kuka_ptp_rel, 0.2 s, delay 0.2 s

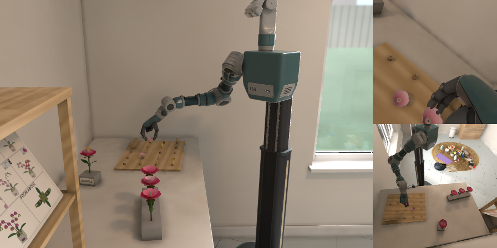R joints -41 36 42 103 35 -53 27, 271 -585 118, 1 0 -100, 72 -70 1, 29, tips 15 25 124, 24 69 125, 6 68 125, -10 43 57, -22 42 52. Torso joints 848. Base. Camera 1376 856 727, -67 -69 -28, -72 69 0

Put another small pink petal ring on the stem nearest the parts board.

PTP_REL {A1 4.60, A2 0.22, A3 -5.27, A4 4.21, A5 -4.64, A6 -5.96, A7 4.30}
GRIP(13.9)
